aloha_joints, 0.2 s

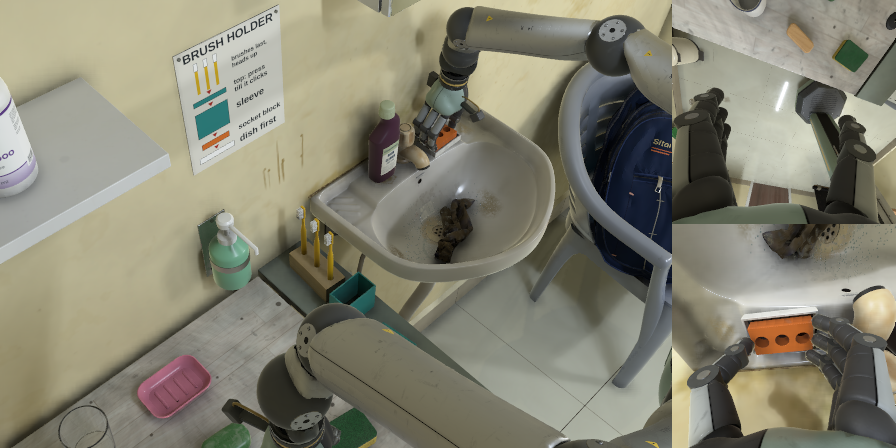R joints 92 32 -124 39 -64 24 30, 692 -449 132, 9 -2 -100, 27 96 1, 67, tips 0 -45 145, 23 39 146, 0 40 146, -23 33 147. L joints -18 133 9 109 -62 33 -142, 460 446 338, 0 0 -100, 0 -100 0, 126, tips 0 76 145, 23 -74 147, 0 -74 147, -23 -74 147. Torso joints 859. Base. Camera 233 755 1259, 34 -57 -75, -85 -53 1
[-0.316, 2.314, 0.160, 1.903, -1.079, 0.576, -2.476, 1.00, 0.000, 0.076, 0.145, 0.023, -0.074, 0.147, 0.000, -0.074, 0.147, -0.023, -0.074, 0.147, 1.612, 0.554, -2.166, 0.683, -1.111, 0.419, 0.521, 0.53, 0.000, -0.045, 0.145, 0.023, 0.039, 0.146, 0.000, 0.040, 0.146, -0.023, 0.033, 0.147, 0.859, 0.000, 0.000, 0.000]

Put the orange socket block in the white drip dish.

[-0.316, 2.315, 0.161, 1.903, -1.079, 0.577, -2.476, 1.00, 0.000, 0.076, 0.145, 0.023, -0.074, 0.147, 0.000, -0.074, 0.147, -0.023, -0.074, 0.147, 1.610, 0.552, -2.167, 0.684, -1.110, 0.414, 0.522, 0.42, 0.000, -0.044, 0.145, 0.023, 0.039, 0.146, 0.000, 0.040, 0.146, -0.023, 0.034, 0.147, 0.859, 0.000, 0.000, 0.000]
